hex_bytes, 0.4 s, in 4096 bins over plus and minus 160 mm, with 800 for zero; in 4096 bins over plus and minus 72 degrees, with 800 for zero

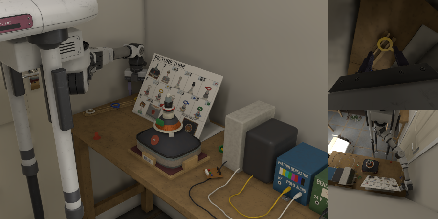R -140 825 1855, -1 100 -5, 99 0 -17, 55. Base. Camera 1635, 0 44 90, 100 0 0

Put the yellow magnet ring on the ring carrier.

85A83E8ED8008008007F4800800800
